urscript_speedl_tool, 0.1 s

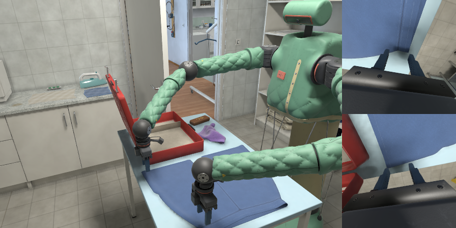R -156 734 1020, 1 100 1, 36 0 -93, 52. L 92 735 695, 0 100 0, 36 0 -93, 52. Base. Camera 808, -2 41 91, 100 4 0

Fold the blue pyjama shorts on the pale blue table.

speedl(in_tool([0.003, -0.002, 0.079, 0.01, -0.02, -0.01]), a=5) # right
rq_move(141) # right
speedl(in_tool([-0.007, 0.000, 0.079, 0.00, 0.00, 0.00]), a=5) # left
rq_move(141) # left
set_base([0.000, 0.000, 0.00])
